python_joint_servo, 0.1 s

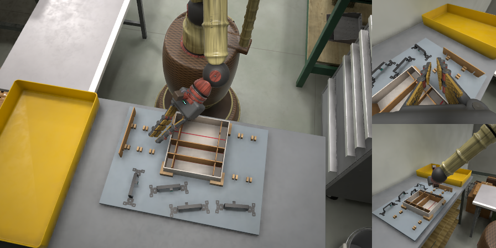R joints -24 -2 23 113 -79 44 -61, 612 57 943, 66 -45 -60, -56 -83 0, 16. Torso joints 23. Base. Camera 1030 310 1935, -44 -16 -88, -36 93 0
arm.servo_j([-0.425, -0.038, 0.404, 1.981, -1.376, 0.768, -1.058])
arm.gripper.move(0.016)
torso.move(0.023)
base.move(0.000, 0.000, 0.000)

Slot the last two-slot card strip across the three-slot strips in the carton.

arm.servo_j([-0.313, -0.142, 0.449, 2.058, -1.575, 0.577, -1.048])
